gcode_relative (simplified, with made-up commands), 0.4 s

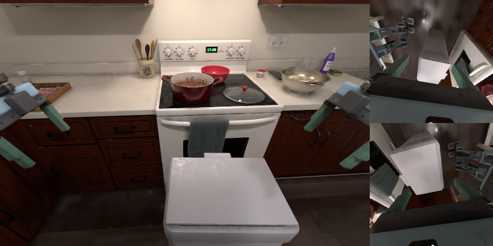R 437 -321 1149, 0 30 -95, -100 0 0, 108. L 440 315 1146, 0 -30 -95, 100 -1 0, 108. Base. Head 0 35. Camera 169 0 1393, 81 0 -58, 0 -100 0

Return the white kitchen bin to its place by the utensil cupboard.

M100 (base) -4.5 -58.1 -0.2
